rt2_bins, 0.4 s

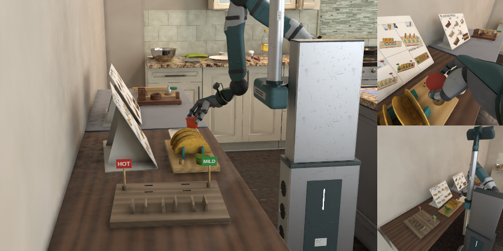R 219 433 119, -27 62 -74, 92 39 -1, 31, tips 15 15 124, 15 78 125, 6 44 65. Base. Camera -1738 689 597, 96 -12 -25, -12 -99 -1

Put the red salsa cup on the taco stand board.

0 127 128 94 128 130 127 212 128 128 128 128 128 128 128 128 128 128 128 128
